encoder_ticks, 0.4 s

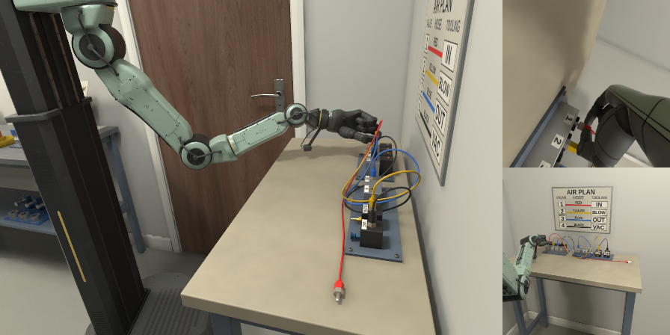R joints -9 27 83 -26 -34 -57, 869 20 74, 70 -67 -24, 69 72 0, 0, tips 22 42 128, 25 68 131, 8 54 76, -14 51 68. Torso joints 573. Camera 574 -934 411, -10 91 -39, 99 7 -9
1950,2357,2996,1751,1656,1403,0,22,42,128,25,68,131,8,54,76,-14,51,68,573

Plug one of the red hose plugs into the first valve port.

1949,2355,2992,1750,1657,1407,0,25,61,118,29,49,118,8,54,76,-14,51,67,573
